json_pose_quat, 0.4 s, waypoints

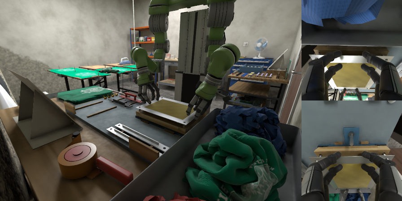R 383 -9 86, 0 33 -94, -100 -1 0, 50, tips 18 -33 147, 18 33 146, -18 33 147, -18 -33 147. L 380 251 87, 0 -33 -94, 100 0 0, 50, tips 19 33 147, 18 -33 147, -18 -32 146, -18 33 146. Base. Camera 960 490 356, -71 -62 -33, -65 76 -1
{"right": {"position": [0.383, -0.009, 0.086], "rotation": [0.118, -0.700, 0.694, 0.120], "gripper": 0.050, "thumb": [0.018, -0.033, 0.147], "index": [0.018, 0.033, 0.146], "middle": [-0.018, 0.033, 0.147], "ring": [-0.018, -0.033, 0.147]}, "left": {"position": [0.380, 0.251, 0.087], "rotation": [0.120, 0.695, 0.699, -0.119], "gripper": 0.050, "thumb": [0.019, 0.033, 0.147], "index": [0.018, -0.033, 0.147], "middle": [-0.018, -0.032, 0.146], "ring": [-0.018, 0.033, 0.146]}, "base": [0.000, 0.000, 0.000]}

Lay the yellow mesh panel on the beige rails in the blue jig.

{"right": {"position": [0.383, -0.006, 0.076], "rotation": [0.121, -0.699, 0.693, 0.123], "gripper": 0.052, "thumb": [0.017, -0.034, 0.146], "index": [0.018, 0.033, 0.147], "middle": [-0.018, 0.032, 0.147]}, "left": {"position": [0.381, 0.247, 0.075], "rotation": [0.123, 0.694, 0.699, -0.124], "gripper": 0.053, "thumb": [0.017, 0.034, 0.147], "index": [0.018, -0.034, 0.147], "middle": [-0.018, -0.033, 0.146]}}
